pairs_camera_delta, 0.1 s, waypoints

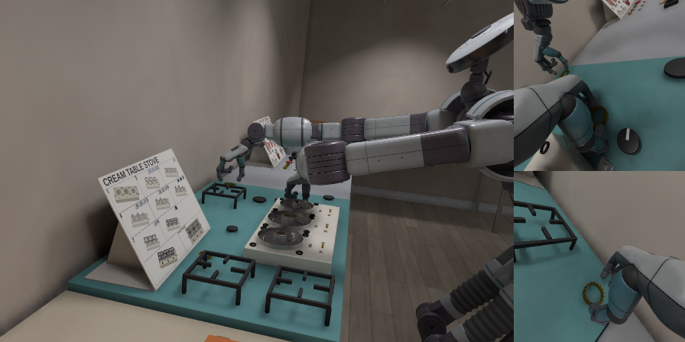R -126 36 1870, -10 97 24, -96 -3 -29, 42, tips 21 15 148, 21 101 149, 9 54 93. L 165 144 1689, -9 96 26, 58 26 -77, 26, tips 24 -26 134, 25 -91 136, 9 -55 91. Base. Camera 532, 8 -97 -24

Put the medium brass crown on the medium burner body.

R: position x=-1 y=+1 z=+0 grip=-1 thumb thumb_x=-1 thumb_y=+0 thumb_z=+0 index index_x=+0 index_y=+0 index_z=+0 middle middle_x=+0 middle_y=+0 middle_z=+0 | L: position x=-1 y=+5 z=+1 rotation rx=-0.5 ry=-0.1 rz=+0.6 grip=-16 thumb thumb_x=+1 thumb_y=-5 thumb_z=+0 index index_x=+1 index_y=+7 index_z=-1 middle middle_x=+0 middle_y=+1 middle_z=-2 | base forward=+0 left=-1 turn_left=+0.0
